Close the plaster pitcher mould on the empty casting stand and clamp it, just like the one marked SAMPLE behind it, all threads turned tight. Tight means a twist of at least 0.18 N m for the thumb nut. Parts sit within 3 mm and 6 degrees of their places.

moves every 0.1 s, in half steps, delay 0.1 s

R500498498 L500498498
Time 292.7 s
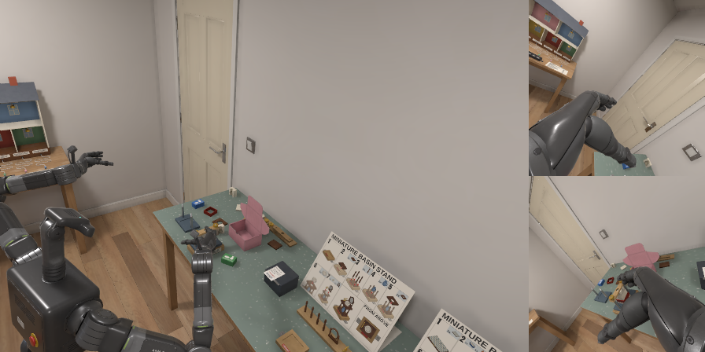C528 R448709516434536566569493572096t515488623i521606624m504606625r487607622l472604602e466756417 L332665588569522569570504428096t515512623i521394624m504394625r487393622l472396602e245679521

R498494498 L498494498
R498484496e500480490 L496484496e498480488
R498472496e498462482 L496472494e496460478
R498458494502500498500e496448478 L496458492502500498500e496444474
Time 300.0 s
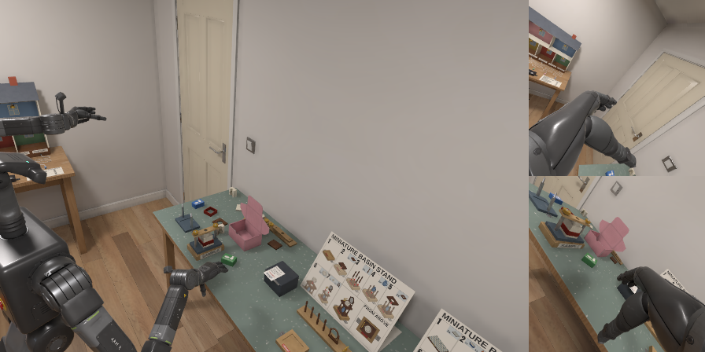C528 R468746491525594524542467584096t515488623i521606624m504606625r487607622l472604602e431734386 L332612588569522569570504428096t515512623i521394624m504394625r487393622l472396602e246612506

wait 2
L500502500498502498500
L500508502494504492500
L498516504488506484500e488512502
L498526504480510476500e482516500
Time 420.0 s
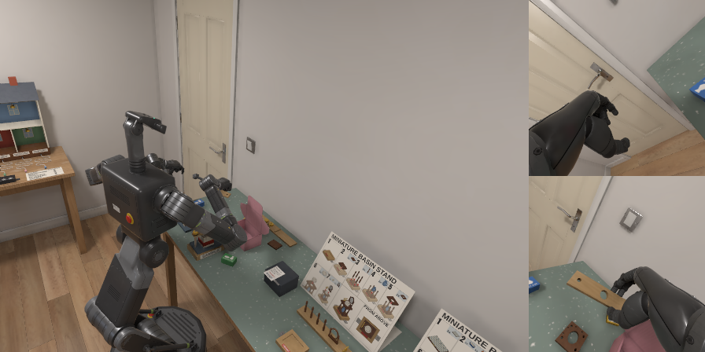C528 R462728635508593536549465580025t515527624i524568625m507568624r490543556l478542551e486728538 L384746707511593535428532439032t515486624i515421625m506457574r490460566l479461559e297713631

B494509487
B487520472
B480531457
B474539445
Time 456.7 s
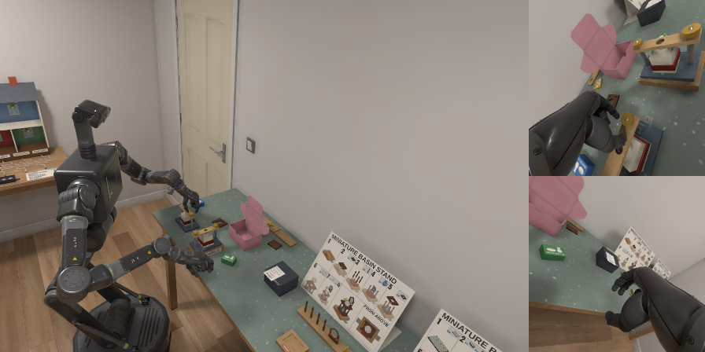C528 R456746503535594498591467527040t515520624i524574625m506574625r490540566l479539560e364703439 L419756626500600500400500502017t513475625i515430626m506456574r490460566l479461560e337732674

L508498466
L502498462498500500500
L490500460
L480500464500500500500i502508499
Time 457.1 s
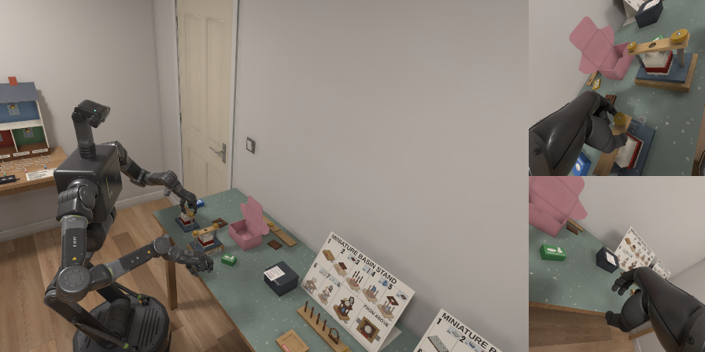C528 R456746503535594498591467527040t515520624i524574625m506574625r490540566l479539560e364703439 L419756621500600500400500501021t514476625i514424626m506456574r490460566l479461560e339735671

L482500476i502509499
Li501510498
Li500503500
Li499499500
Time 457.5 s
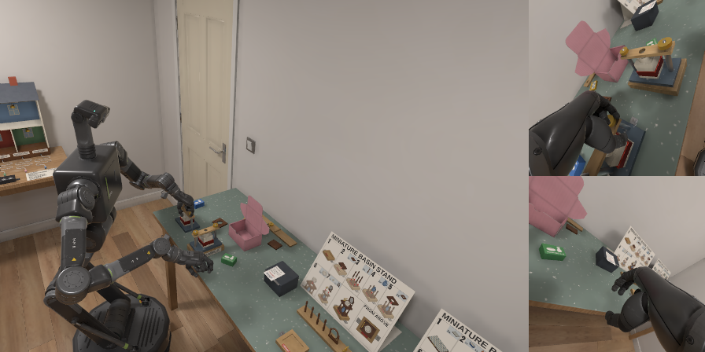C528 R456746503535594498591467526040t515520624i524574625m506574625r490540566l479539560e364703438 L416756616501600500400501501017t514476625i516432625m506457574r490460566l479461560e339737668

Li499497501
hold
L524498500
L564498500
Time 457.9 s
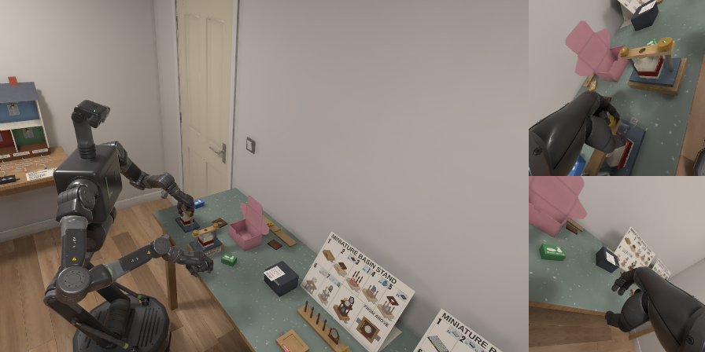C528 R456746503535594498591467526040t515520624i524574625m506574625r490540566l479539560e364703438 L416756616500600500400500501018t515476625i515430626m506457574r490460566l479461560e339737668

L564498508
L526500522500498500500
L494500534
L490498538
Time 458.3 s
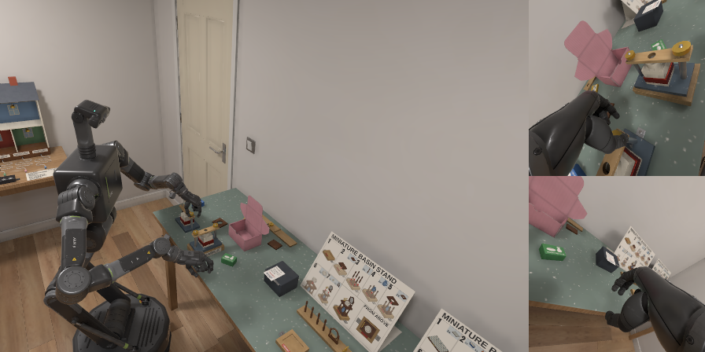C528 R456746503535594498591467526040t515520624i524574625m506574625r490540566l479539560e364703439 L426756617500600500400500501020t517478625i515430626m506457574r490460566l479461560e345736666

L502498540
L514500542500498500500t493496499
L492500532t494493498
L446498514t496492498
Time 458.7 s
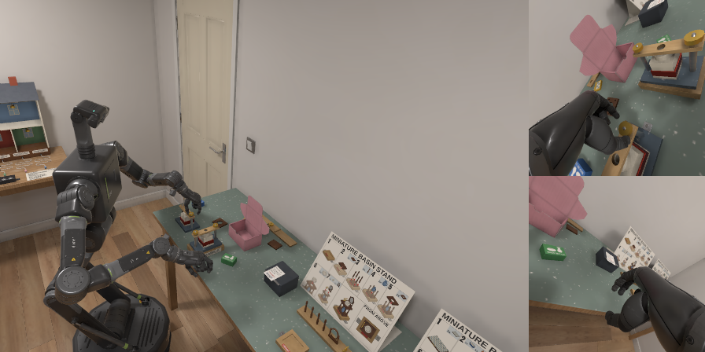C528 R456746503535594498590467526040t515520624i524574625m506574625r490540566l479539560e364703439 L425756624500600500400500500024t516482625i515430626m506457574r490460566l479461560e342734670

L438498494t500498500
L474498478t502501501
L502500470500498500500
L508500466
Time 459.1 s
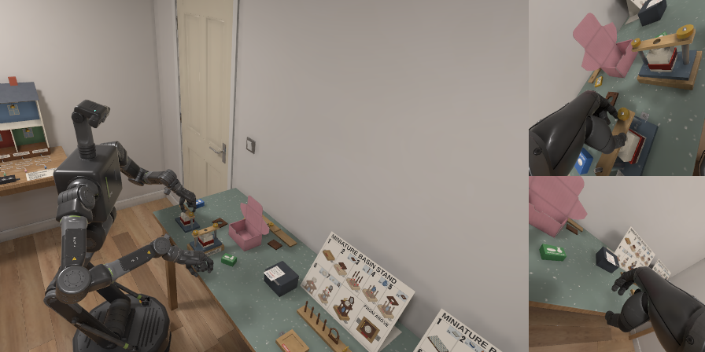C528 R456746503535594498590467526040t515520624i524574625m506574625r490540566l479539560e364703439 L417756624500600500400500499018t513476624i514429626m506457574r490460566l479461560e336734672

L498500462i502504499
L486500460i502507499
L506498470500500500500i502509499
L550498486i501510499
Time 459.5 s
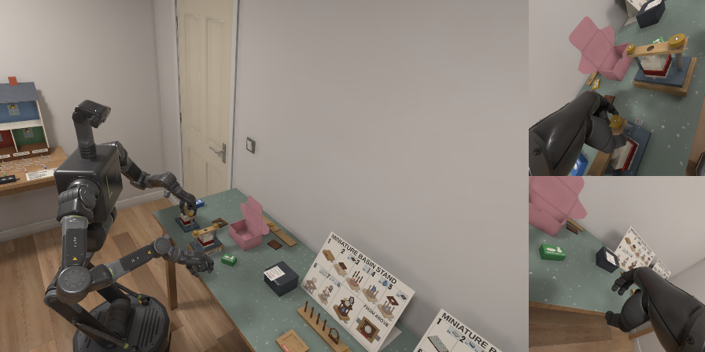C528 R456746503535594498591467526040t515520624i524574625m506574625r490540566l479539560e364703439 L418756618501600500400501498021t515477625i515424626m506457574r490460566l479461560e339737667

L560498508i500504499
L526500524i499499500
L496500532500498500500
L490498536
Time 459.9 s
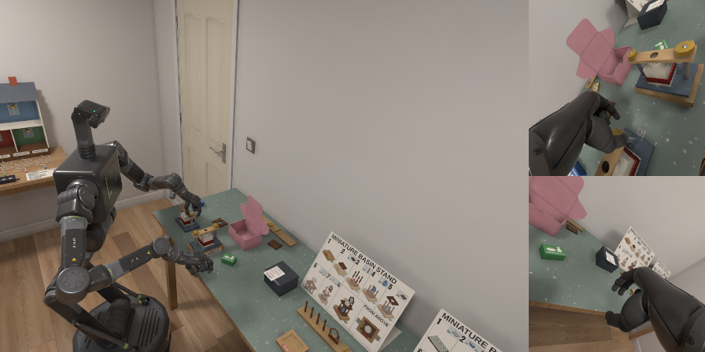C528 R456746503535594498591467526040t515520624i524574625m506574625r490540566l479539560e364703438 L426756617500600500400500498018t517478625i515432625m506457574r490460566l479461560e345737665

L500498540t494499499i500499500
L512500542t492497499
L492500534t493494498
L446500514500498500500t496492498
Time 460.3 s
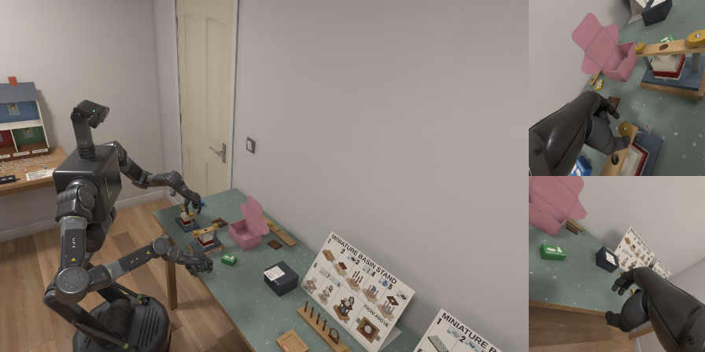C528 R456746503535594498590467526040t515520624i524574625m506574625r490540566l479539560e364703439 L425756624500600500400500497024t516482625i515430625m506456574r490460566l479461560e342735669

L438498492t501498500
L474498476
L506498470t503501501
L510500466
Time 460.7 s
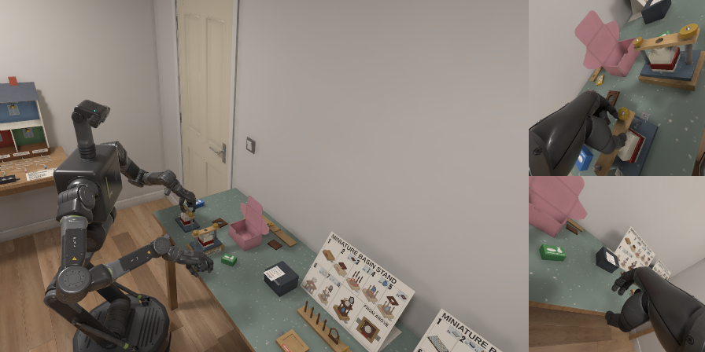C528 R456746503535594498590467526040t515520624i524574625m506574625r490540566l479539560e364703439 L417756624501600501400501495018t513476624i515429625m506456574r490460566l479461560e336735671

L498500462498500500500t501501500e516510482
L486500460i502506500
L508498470i502509499
L552498488500500502500i501510499
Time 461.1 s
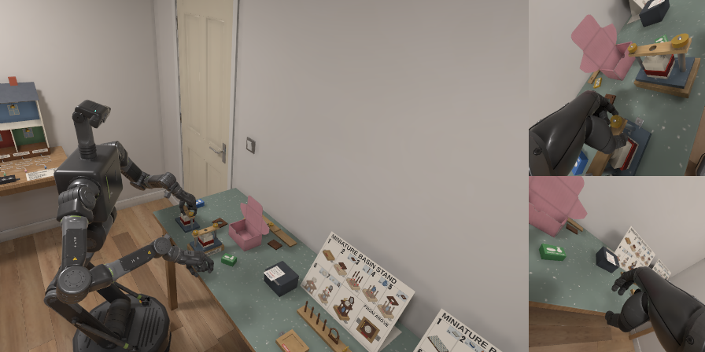C528 R456746503535594498591467526040t515520624i524574625m506574625r490540566l479539560e364703439 L418756618501600500400501495022t515477624i514423626m506456574r490460566l479461560e339737667

L560498510i500504499
L524500524i499499500
L494500532
L488498536500498498500
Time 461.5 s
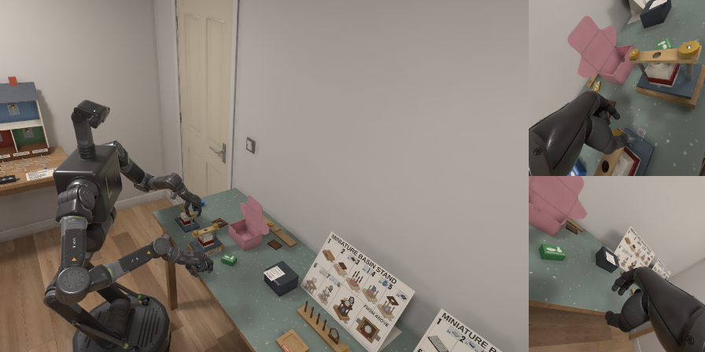C528 R456746503535594498591467526040t515520624i524574625m506574625r490540566l479539560e364703438 L426756617500600500400500495018t517478624i515432625m506457574r490460566l479461560e346737664

L500498540t494499500
L512500542t492496499i500499500
L490500532500498500500t493493499
L446500512t496492499
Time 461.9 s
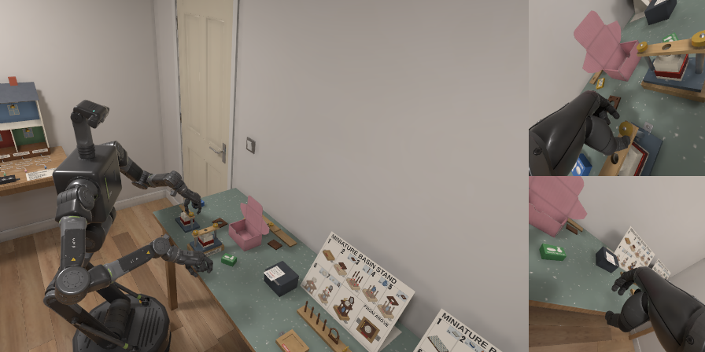C528 R456746503535594498590467526040t515520624i524574625m506574625r490540566l479539560e364703438 L425756624500600500400500494023t515482625i515430625m506457574r490460566l479461560e342735669

L438500490t501498500
L474498476t503501500
L506498470
L512498466
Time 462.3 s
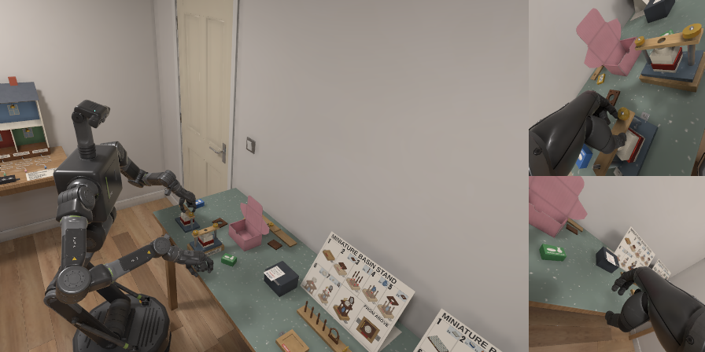C528 R456746503535594498590467526040t515520624i524574625m506574625r490540566l479539560e364703439 L417756624501600500400501493018t514475624i514429625m506456574r490460566l479461560e336735670

L500500462498500500500i501504500
L488498458i502507500
L508500470500500502500i502509499
L552498490i502511499
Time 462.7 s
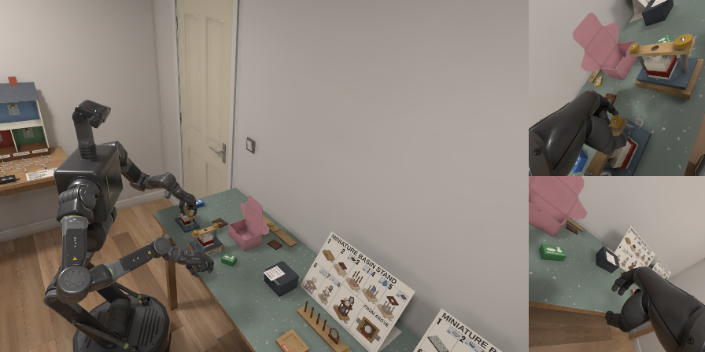C528 R456746503535594498591467526040t515520624i524574625m506574625r490540566l479539560e364703439 L418756618501600500400501492022t515476624i514423626m506456574r490460566l479461560e339738665

L560498512500498500500i500503499
L524498526i499499500
L494500532i499497500
L488498536
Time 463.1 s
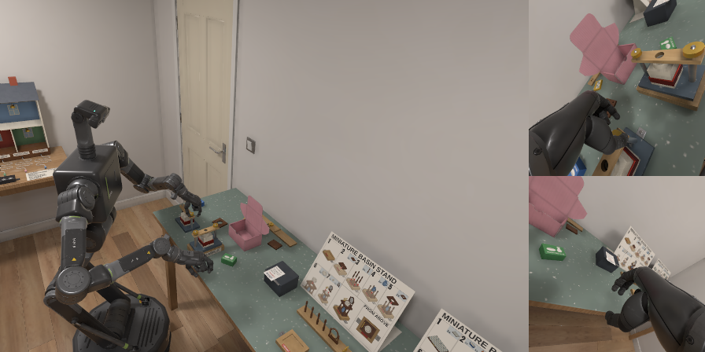C528 R456746503535594498591467526040t515520624i524574625m506574625r490540566l479539560e364703438 L426756618500600500400500491018t517478624i516432625m506457574r490460566l479461560e346738663

L498500538t494499500
L510500542500498500500t492496500
L490500532t492493499
L446500512t495492499e454490528
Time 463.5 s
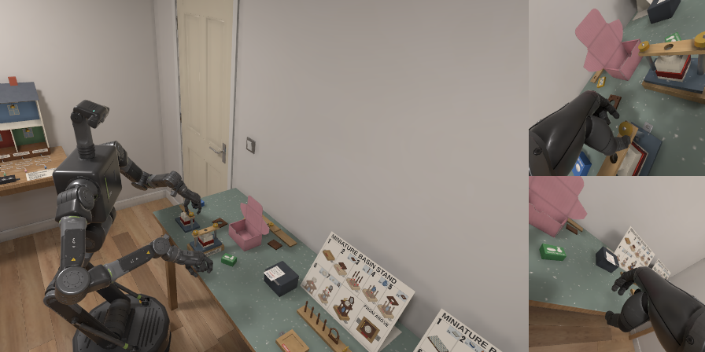C528 R456746503535594498590467526040t515520624i524574625m506574625r490540566l479539560e364703439 L425756624500600500400500491024t516482625i515430625m506456574r490460566l479461560e342736667

L438500490t500498500
L474498476t503501500
L506498470502498500500
L512498466500498500500t502501500
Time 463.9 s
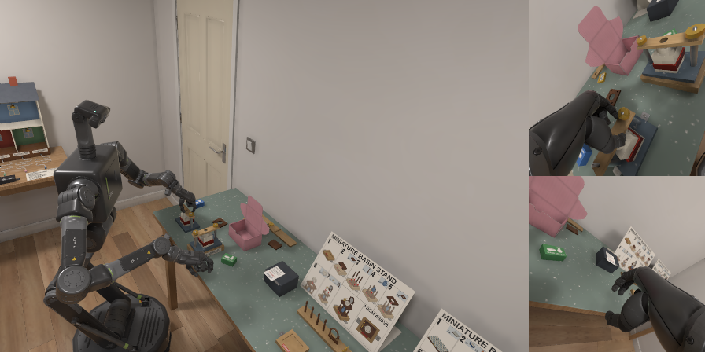C528 R456746503535594498590467526040t515520624i524574625m506574625r490540566l479539560e364703439 L417756624500600500400500490018t513476624i515429625m506456574r490460566l479461560e336736670

L502500460
L490498458i502507500
L510498470i502510500
L554498492500500500500i501511499
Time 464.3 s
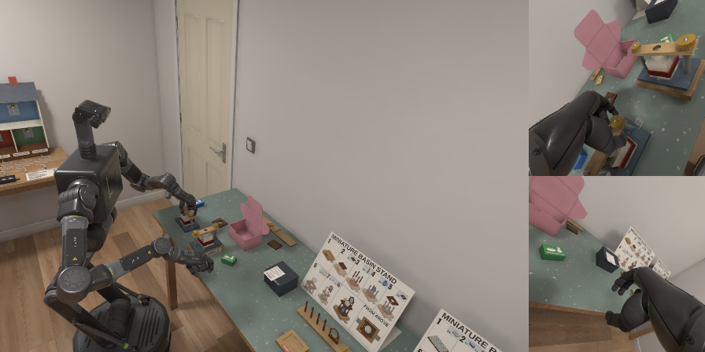C528 R456746503535594498591467526040t515520624i524574625m506574625r490540566l479539560e364703438 L418756617500600500401500489022t515477624i514423626m506457574r490460566l479461560e340739665

L558498514i500503499
L524500526i499499500
L492500532500498500500i499497500
L488498536
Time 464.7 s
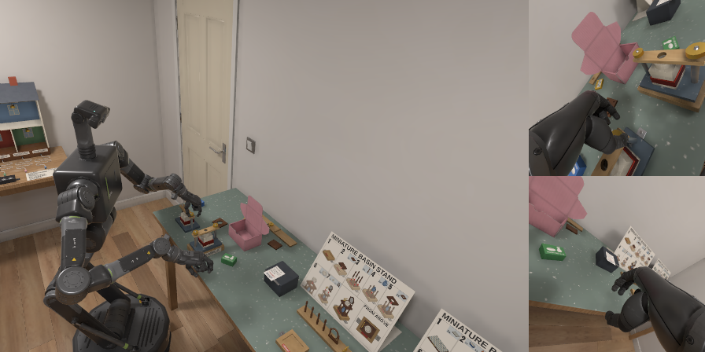C528 R456746503535594498591467526040t515520624i524574625m506574625r490540566l479539560e364703438 L426756618500600500401500489018t517478624i515432625m506457574r490460566l479461560e346739662

L496500540t493500500i500499500
L508500546t490500500
L500500530t488499500
L480502500t484496500
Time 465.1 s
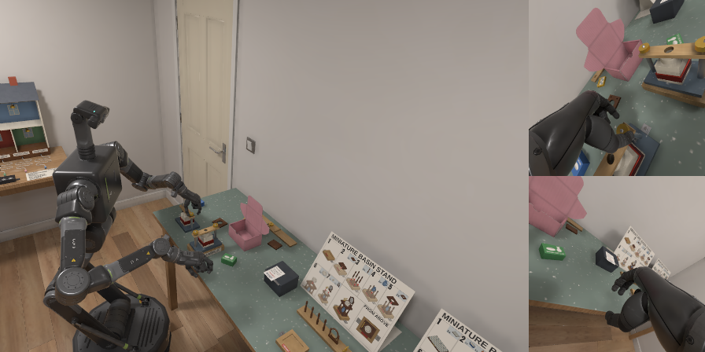C528 R456746502535594498591467526040t515520624i524574625m506574625r490540566l479539560e364704438 L425756622500600499401500488023t529481625i515430625m506456574r490460566l479461560e343737666

L474502482t484491499
L484502482t491494498
L496500492500500500500t499498499
Lt503500500
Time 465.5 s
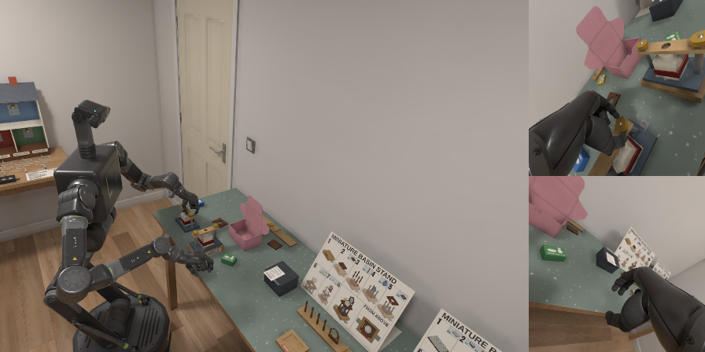C528 R456746504535594498590467527040t515520624i524574625m506574625r490540566l479539560e364704439 L421756621500600500401500488018t511476624i515430625m506456574r490460566l479461560e341738665

Lt505501501
Lt503498501i500503500
Lt501492500i500508500
Lt500491500i500509500
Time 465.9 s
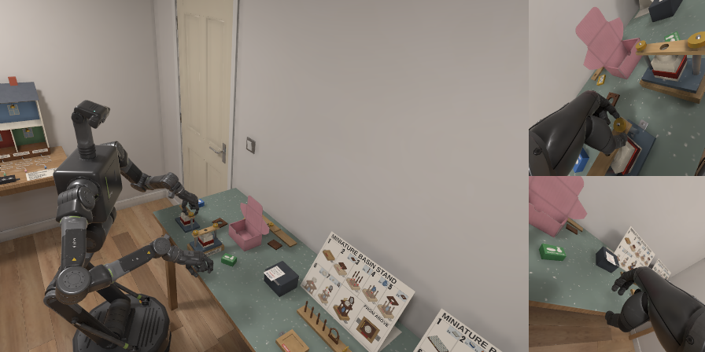C528 R456746503535594498591467526040t515520624i524574625m506574625r490540566l479539560e364703438 L421756621500600500401500488017t515476624i515430625m506457574r490460566l479461560e341738665

Lt501491498i501508498m500500499r500500499l500500499
Lt502482494i503518493m500500497r500500497l500500497
Lt503471488i505528487l501500497
Lt503471487i505529487m500500497r500500497
Lt503470487i504530487m500500497r500500497l501499497
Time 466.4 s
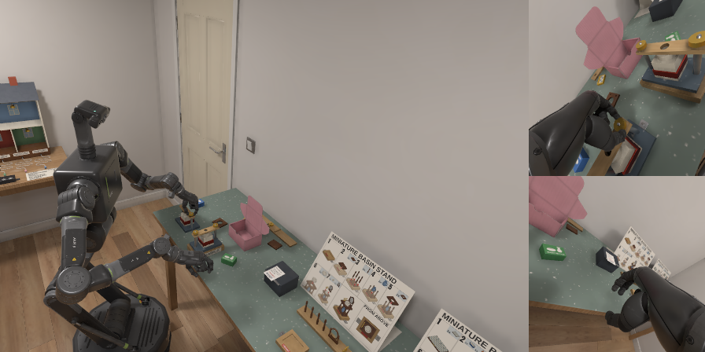C528 R456746503535594498591467526040t515520624i524574625m506574625r490540566l479539560e364703438 L421756621500600500401500487008t515469624i517436625m506456571r490460563l479461557e341738665

Lm500500497
L500498500m500500497r500500497
Lm500500497r500500497l500500498
Lt502479493i501522492r500500498
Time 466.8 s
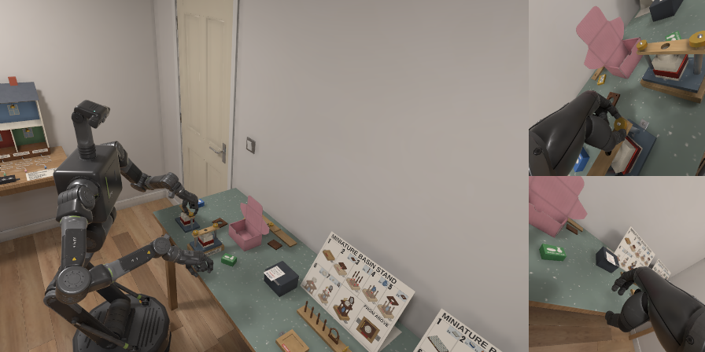C528 R456746503535594498590467526040t515520624i524574625m506574625r490540566l479539560e364703438 L421756621500600500401500487008t516469624i518436625m506456568r490460560l479460554e341738665

Lt500494498i500507498m500500501r500500501l500500501
Lt500501500i500499500m500500502
Lt500501500i501499500
Lt500501500i501498500
Lt500502500i501498500
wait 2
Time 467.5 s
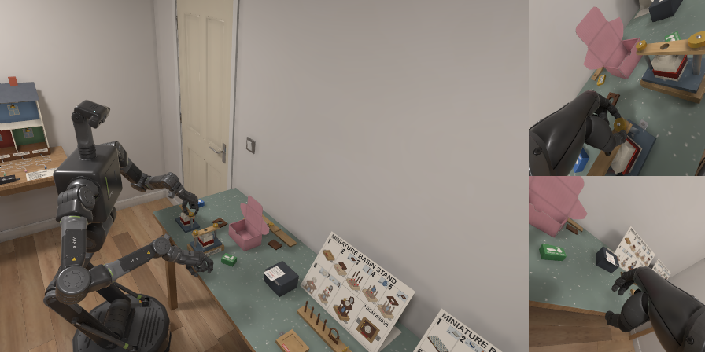C528 R456746503535594498591467526040t515520624i524574625m506574625r490540566l479539560e364703438 L421756621500600500401500488013t515472624i518432625m506456568r491460560l479460555e341738665

L500498502500490500500t500503500i499500500m500500502r500500502l500500501
L500500502500450500500i498500500m500500504r500500503l500501502
L500500500500418500500i498500500m500500505r500499503l500501503
L498498498500438500500i498499500r499500503
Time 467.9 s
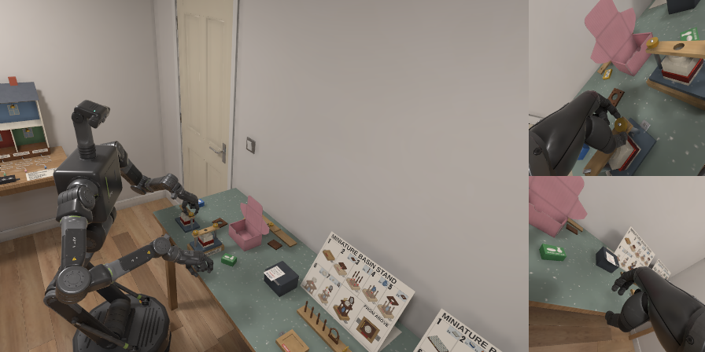C528 R456746503535594498591467526040t515520624i524574625m506574625r490540566l479539560e364703438 L421756621500600500406500466016t515475624i517432625m506456571r491460563l479461556e342740661

L498498498500474500500m500500502l500500502
Lm500500501r500500502l500500502
hold
Lm500500501r500500501
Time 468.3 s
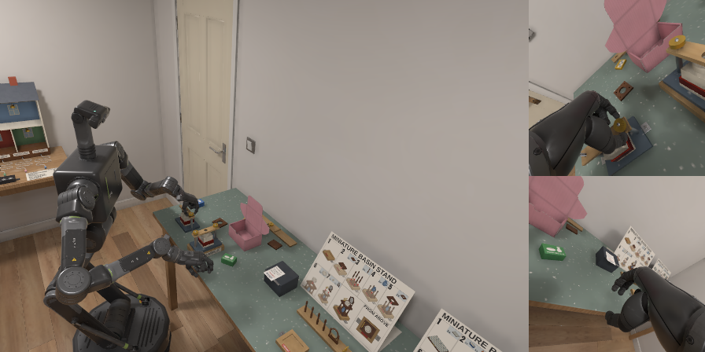C528 R456746503535594498591467526040t515520624i524574625m506574625r490540566l479539560e364703438 L421756621501600500414500449017t515475624i515431625m506457574r490460565l478461559e345744653

Lt500495500i500506500
Lt500489500i501511500
Lt500496499i500505499m500500499
Lt501487496i502514495m500500497r500500498l501499498
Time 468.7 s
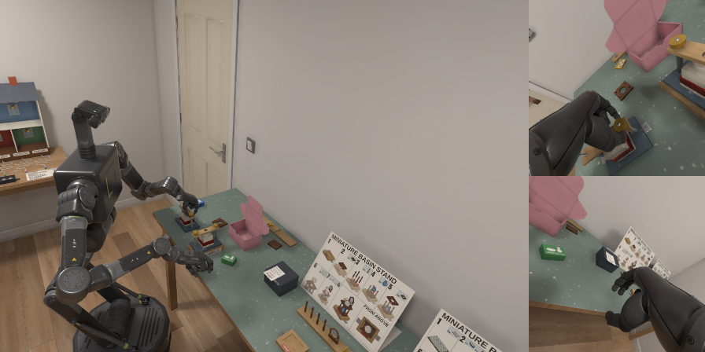C528 R456746503535594498591467526040t515520624i524574625m506574625r490540566l479539560e364703438 L421756621500600500414500449011t515472625i515434626m506457574r490460566l478461560e345744653

Lt503476490i504525489r500500497
Lt503471488i505529487m500500497l501499497
L500498502500510500500t503470488i505530487m500500497r500500497e498492516
L500496502500526500500m500500497r500500497l500500498e492484534
